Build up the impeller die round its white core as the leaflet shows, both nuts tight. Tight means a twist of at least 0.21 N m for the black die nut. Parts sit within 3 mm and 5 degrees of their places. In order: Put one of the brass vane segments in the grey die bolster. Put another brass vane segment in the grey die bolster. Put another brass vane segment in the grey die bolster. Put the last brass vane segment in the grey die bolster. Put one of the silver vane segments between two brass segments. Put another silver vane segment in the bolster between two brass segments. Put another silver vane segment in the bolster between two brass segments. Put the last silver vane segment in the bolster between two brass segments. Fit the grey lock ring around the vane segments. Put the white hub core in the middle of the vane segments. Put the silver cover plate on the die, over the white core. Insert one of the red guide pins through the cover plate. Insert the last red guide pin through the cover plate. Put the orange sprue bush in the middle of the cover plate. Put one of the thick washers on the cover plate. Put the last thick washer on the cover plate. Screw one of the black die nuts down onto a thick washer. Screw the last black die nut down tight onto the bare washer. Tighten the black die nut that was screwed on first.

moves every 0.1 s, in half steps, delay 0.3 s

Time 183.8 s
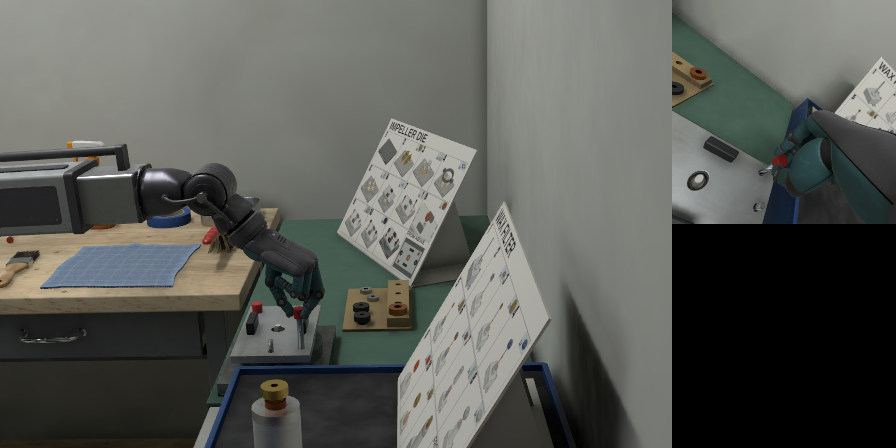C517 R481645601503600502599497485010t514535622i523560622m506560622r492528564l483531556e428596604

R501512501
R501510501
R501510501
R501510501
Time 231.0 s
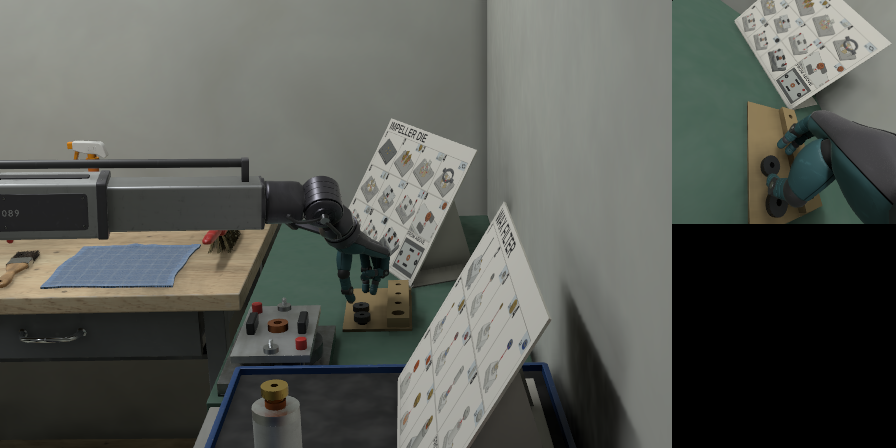C517 R506666671500600500563500578041t515520622i523576623m506575623r492531579l482532571e467614643

hold
R500500500
hold
Rt500503500i500499500m500498500
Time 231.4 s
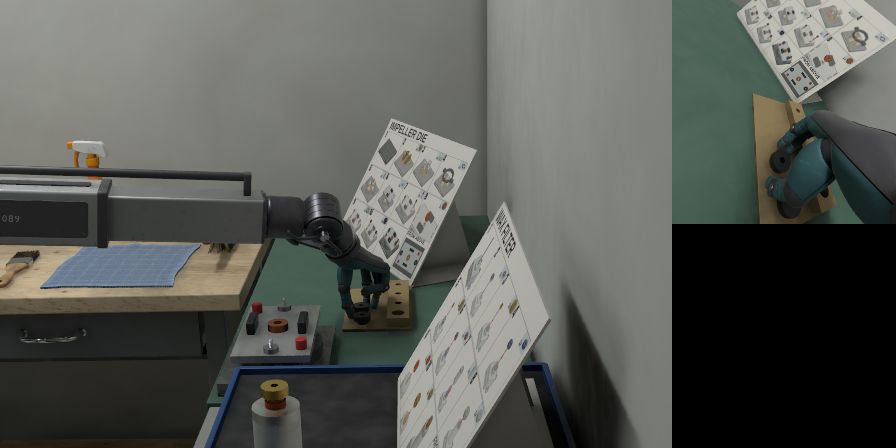C517 R506671671500600501563499578042t515519622i524576623m506576623r492531579l482532571e467618643

Rt500506500i500496500m500495500
Ri500496500m500495500
Rt500505500i500496500m500495500
Rt500504500i500496500m500495500
Rt500504500i500496500m500495500
Rt500504500i500496500m500495500
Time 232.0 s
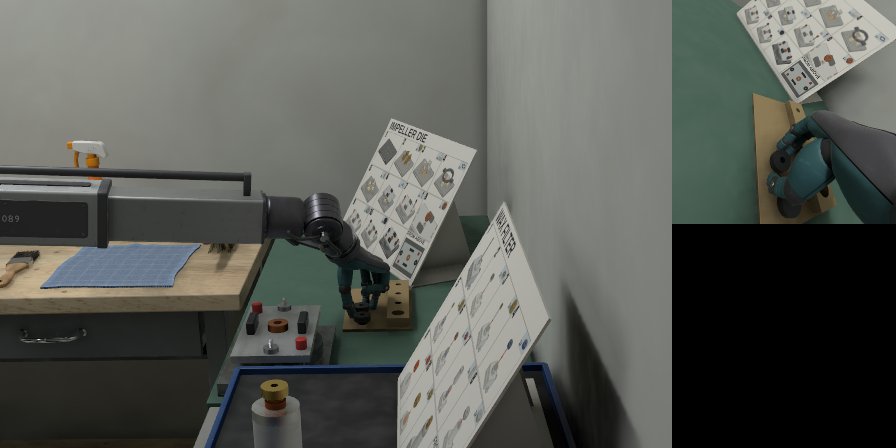C517 R506671671500600500563499578032t515524622i524572623m506571623r492531579l482532571e467618643

Rt500500499i500496500m500499500
Ri500495500
Rt500503499i500499500m500497499
Rt501512497i499498499m500494498r500499497l501500498
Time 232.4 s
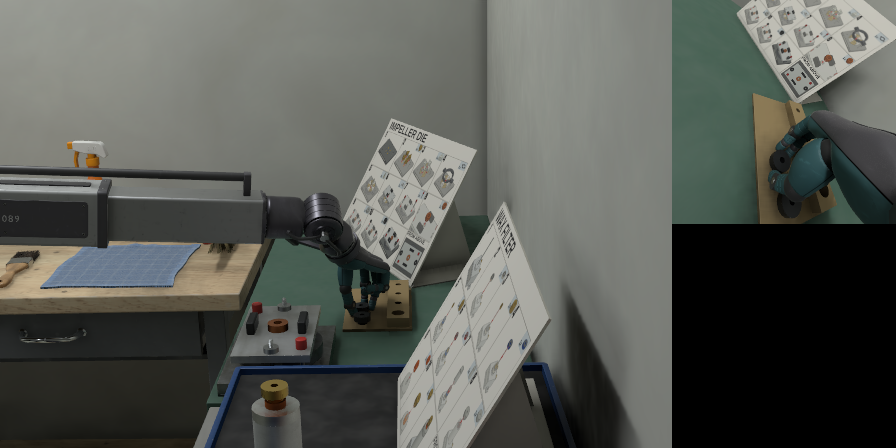C517 R506671671500600501563499578025t515527622i524568623m506567624r492531579l482532571e467618643

Rt502516496i499496499m500492497r500499496l502499496
R500496500r500499496
R496482496500494500500i499494498m500492497r500499496l502499496
R487468490500486500500t501513496i499493498r500499496l501499496
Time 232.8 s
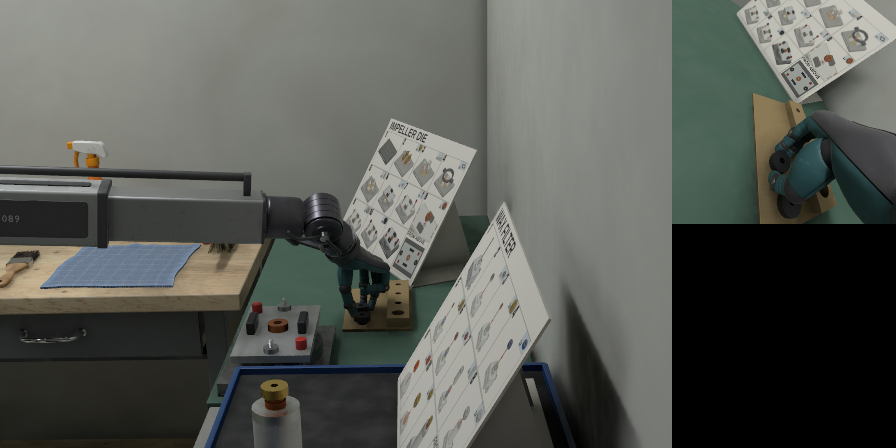C517 R506671671500600501563499578024t515528622i524567623m506566623r492531577l482532569e467618643

R473464478499468501500r500499496l501499496
R458468468497450500500t501515496m499491497r500499496l501499496
R451468461497442494500t501517495i499492499m499490497r500499496l501500497
R445468458497438491500t501518494m500490496r500499496
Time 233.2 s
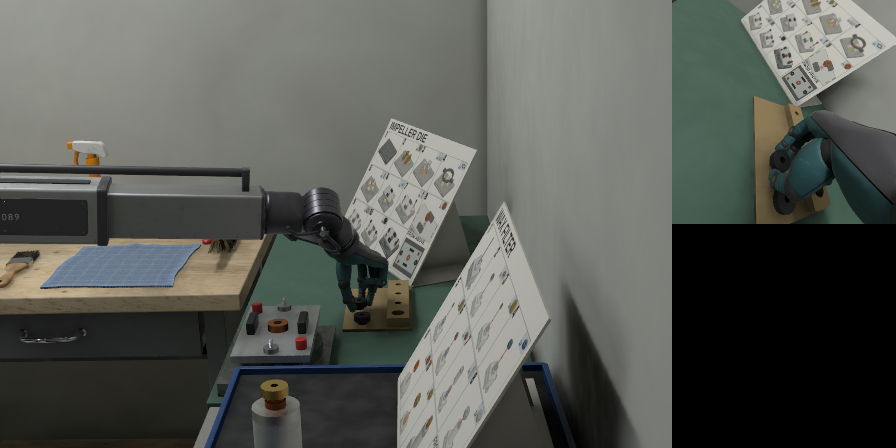C517 R505667670501600501559499581023t515528622i524566622m506566623r492530573l484530564e467615641

R444468457497436491500i499491498r500499496l500501498
R447468457499436496500r500499496
R447470457499434504500r500500496l500501499
R448470458496436510500
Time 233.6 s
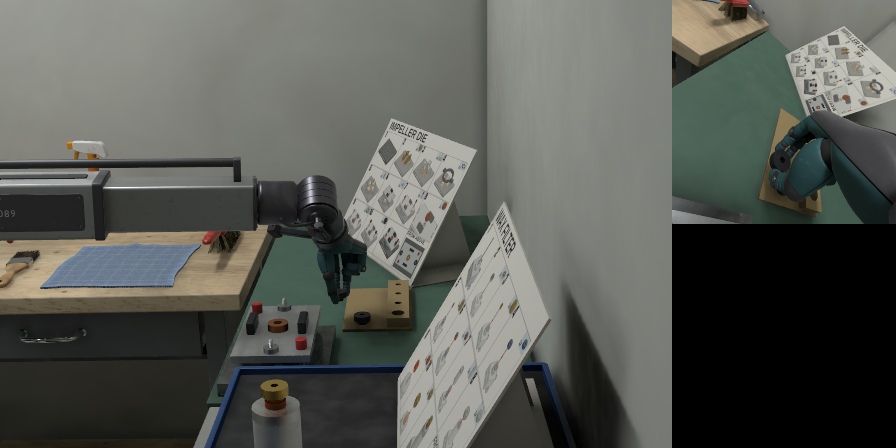C517 R493659661506600500515499599022t515529622i524566623m506565623r492528569l484530560e464607630

R451470461494438511500t502518494m499489496l500501499
R455472463494442511500
R467478471497456508500r499501498
R476484481497470506500
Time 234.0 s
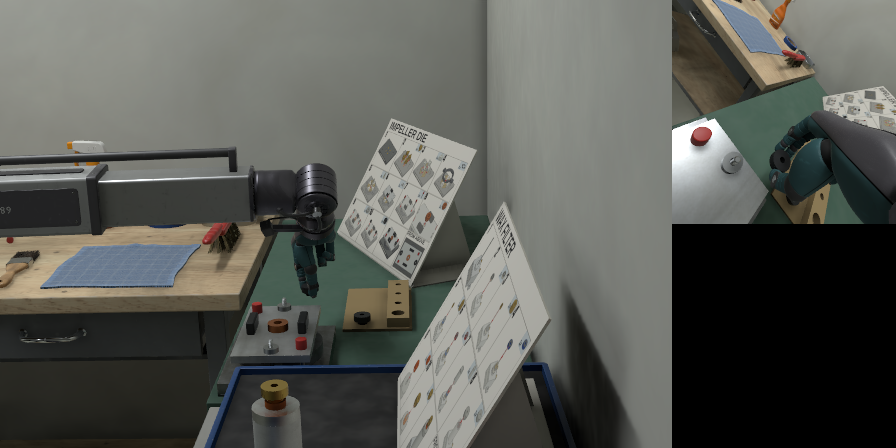C517 R482653653506600501473500596022t515529622i524566623m507565623r492528566l483531558e466602625

hold
R497498497500496503500
hold
hold
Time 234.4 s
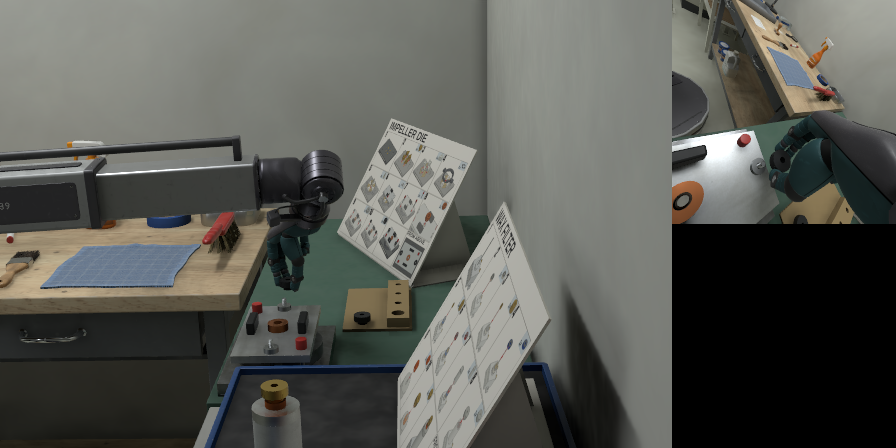C517 R474648646501600500442501581022t515529622i524566623m506565623r492529565l483531556e468598625

R501502501
R501504499
R499506496
R499506496
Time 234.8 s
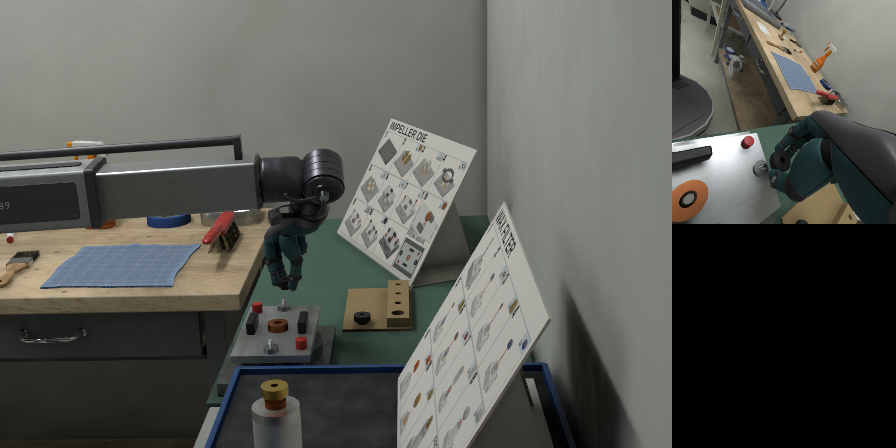C517 R474648646500600500441500581022t515529622i524566623m506565623r492529564l483531556e469598625

R499506496501500501500
R500506494
R500506494
R499506496501500501500
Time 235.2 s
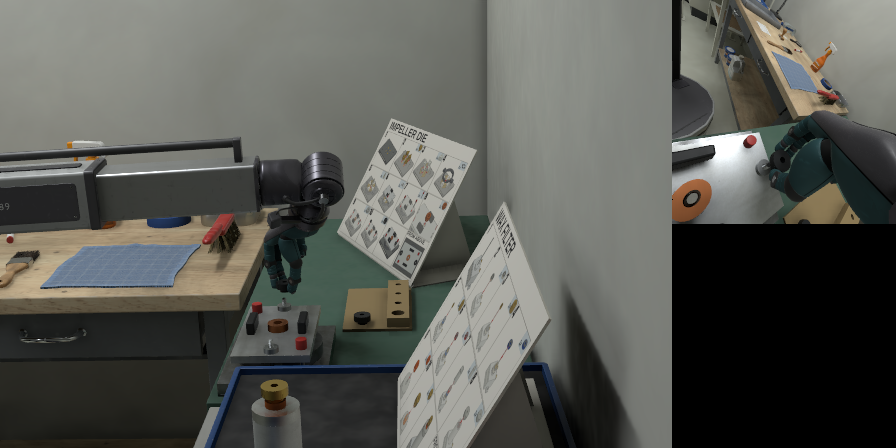C517 R473649645500600500441500581022t515529622i524566623m506565623r492529564l483531556e469599624

R499508496
R500508497
R500510500
R500510500
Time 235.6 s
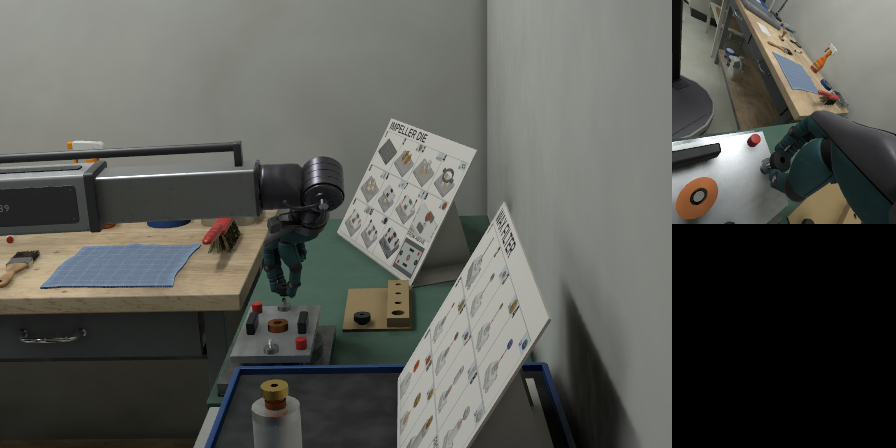C517 R473650644499600501441498581022t515529622i524566623m506565623r492529564l483531556e469600622

R501510501
R501510501
R501508501
hold
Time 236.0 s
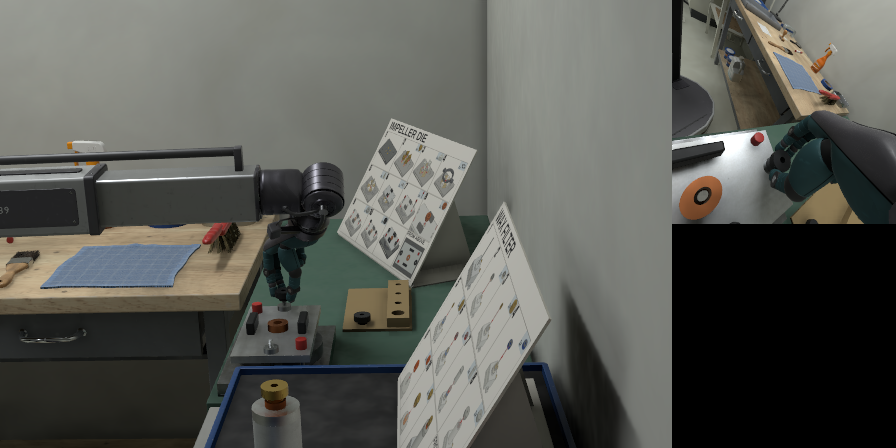C517 R473652643499600502441498581022t515529622i524566623m506565623r492529564l483531556e469602622

R501504499
Rt503518494r500500498
R501500501
hold
hold
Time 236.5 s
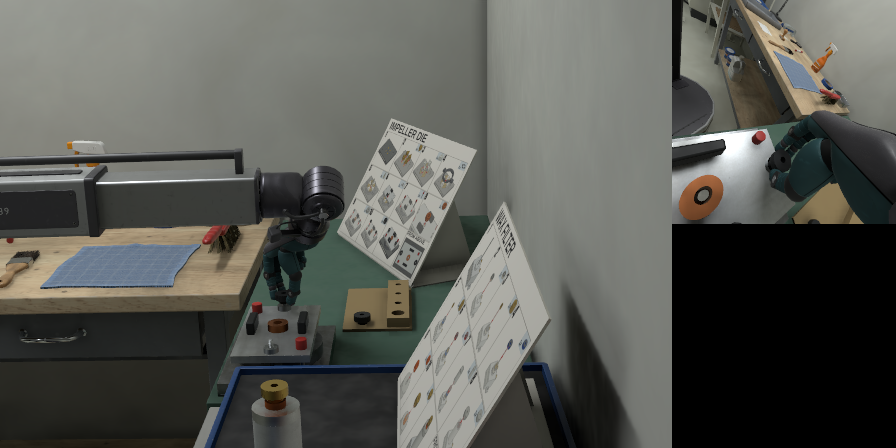C517 R473653643499600502441498581022t515529622i524566623m506565623r492529564l483532556e469603622

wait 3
R501502499500522500500t502512497i499494499m500493498r500500499
R501502499500548500500t501504499i500498500m500498499
R500500500499574499500t500501500i500499500m500499500r499500500
R500500500499596499500t500501500m500499500r499500500
R500500500499606499500r500500499
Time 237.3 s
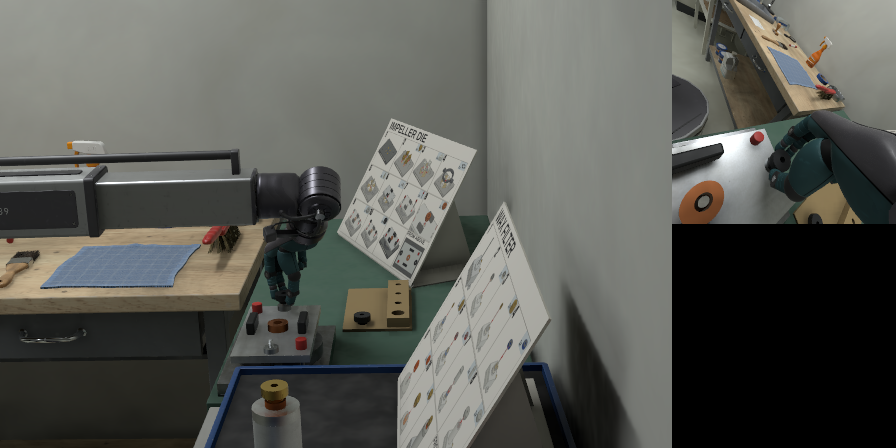C517 R473653643499600502456498590023t515528622i524566623m506566623r492529564l483532556e465603619

R500500500499606499500r500500499
R500500500500606497500r500500501l500500501
R500500500500608497500
R500500500500608497500t501503499m500498499
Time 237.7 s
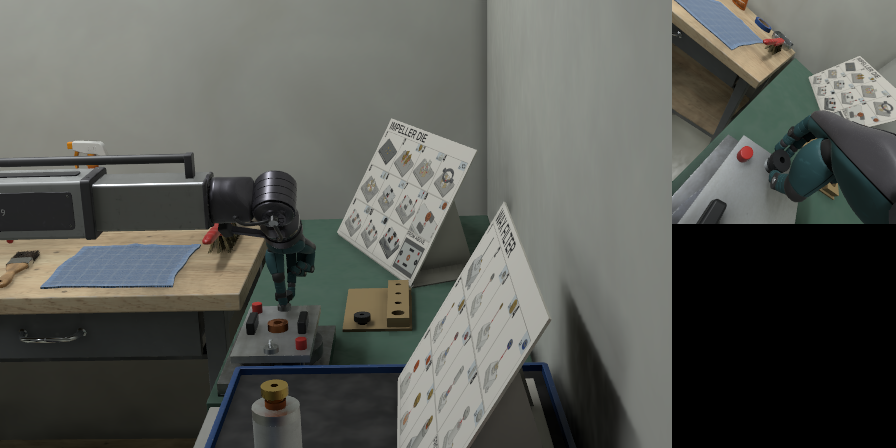C517 R473653643499600500529500596025t514527622i525567623m506566624r492529564l483531556e445603617

R501498501500608497500i499498499r500500499
R500498503499606499500t502503499r500500499
R500498503499606499500
R501498504500606497500t501503499i499500500r499503513l500501514
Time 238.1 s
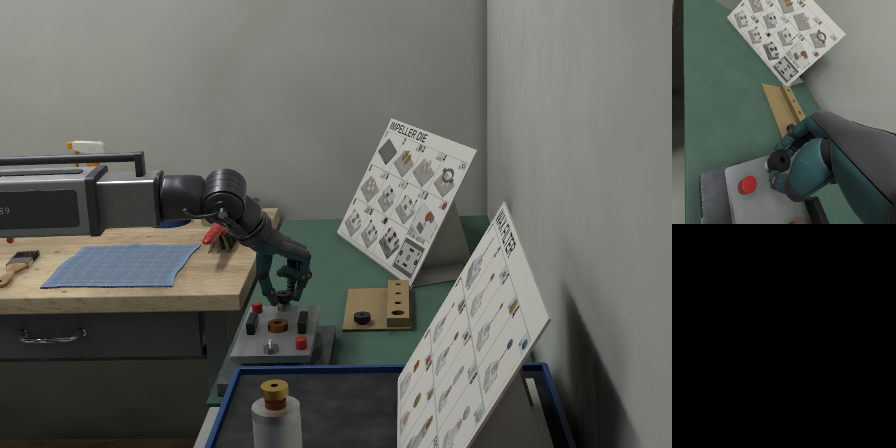C517 R473654643499600500590501544024t514527622i525567623m506566623r492529566l483531557e426603626

R503498503499606499500t501507498i499499500m500495498r499502511l500501513
R503498503499608499500t501512497i499496500m500493498r500501504l500500506
R503498503497608500500t502516496i499493499m500491497r500499496l501499496
R503498503497606500500l502499496
